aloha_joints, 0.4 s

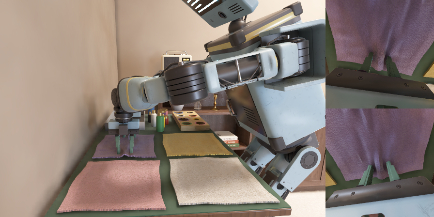R joints 97 18 -84 75 72 -86 -33, 561 -85 16, 0 0 -100, 100 0 0, 37. L joints 105 18 -96 75 -99 78 -31, 564 90 16, 1 0 -100, -100 0 -1, 37. Torso joints 409. Base. Camera 481 840 338, -8 -98 -21, -100 8 0
[1.825, 0.319, -1.671, 1.310, -1.727, 1.364, -0.549, 0.34, 1.694, 0.307, -1.457, 1.305, 1.262, -1.500, -0.576, 0.34, 0.409, 0.000, 0.000, 0.000]

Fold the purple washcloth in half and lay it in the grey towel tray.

[1.821, 0.317, -1.672, 1.303, -1.729, 1.360, -0.553, 0.24, 1.689, 0.306, -1.460, 1.301, 1.256, -1.491, -0.578, 0.23, 0.409, 0.000, 0.000, 0.000]
